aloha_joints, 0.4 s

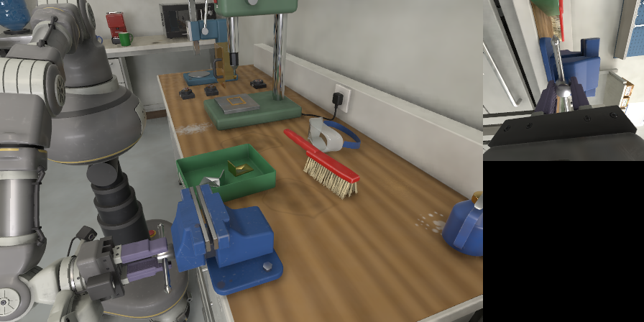R joints 94 98 -11 49 94 100 -61, 167 -570 46, 100 -1 0, 0 7 100, 29. Torso joints 204. Camera 204 -945 444, 25 82 -52, 95 -31 -3
[1.634, 1.708, -0.187, 0.854, 1.648, 1.741, -1.063, 0.31, 0.204]

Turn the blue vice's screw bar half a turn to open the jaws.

[1.649, 1.711, -0.191, 0.845, 1.639, 1.753, -1.063, 0.94, 0.204]
